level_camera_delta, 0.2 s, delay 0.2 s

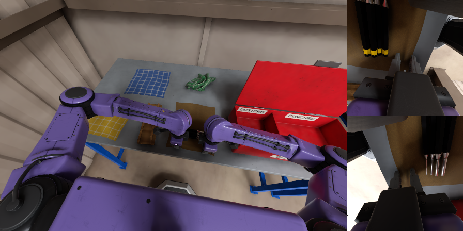R 152 587 203, 0 100 0, 18 0 98, 25. L 18 587 230, 0 100 0, -19 0 -98, 25. Base. Head 9 56. Camera 601, 0 83 56, 100 0 0

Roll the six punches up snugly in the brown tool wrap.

R501502508500500500494 L502502508500500500494 B500500500 E500499
